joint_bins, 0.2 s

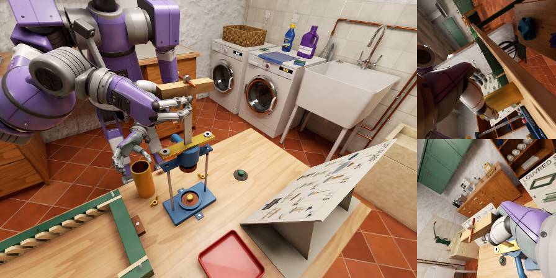R joints 71 30 -33 106 62 -56 91, 570 6 389, 4 97 -22, 97 -9 -24, 0, tips 11 39 123, 23 51 125, 6 55 125, -10 43 55. L joints 10 13 -51 108 -65 -18 -20, 382 -91 76, 99 1 -12, -1 100 0, 76, tips 15 -1 125, 21 -92 125, 4 -92 125, -12 -93 122. Torso joints 474. Base. Camera 877 -166 572, -61 48 -63, 58 81 5

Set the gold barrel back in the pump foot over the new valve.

128 128 128 129 128 128 129 0 128 128 128 128 128 128 128 128 128 128 128 128 141 127 129 119 139 129 127 203 128 128 128 128 128 128 128 128 128 128 128 128 128 128 128 128
